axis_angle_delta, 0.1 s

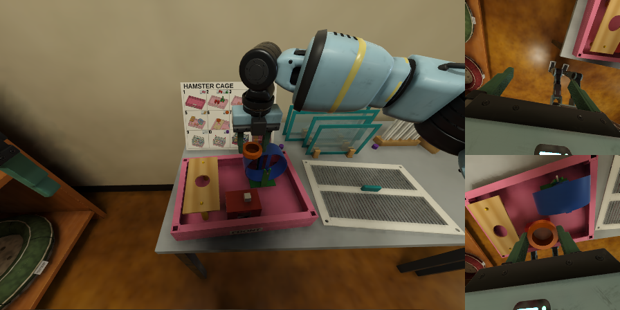R 533 -56 980, 0 0 -100, 8 -100 0, 55. L 335 333 1084, 0 0 -100, 0 -100 0, 110. Base. Head 0 45. Camera 207 0 1278, 71 0 -71, 0 -100 0

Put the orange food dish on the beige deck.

right position: -0.9 5.3 0.1; rotation: 0.45 0.00 0.89 1.1; gripper: 4.5
left position: 0.0 0.0 0.0; rotation: -0.78 -0.62 0.10 0.1
base: 0.0 0.0 0.0
head: -0.1 0.0
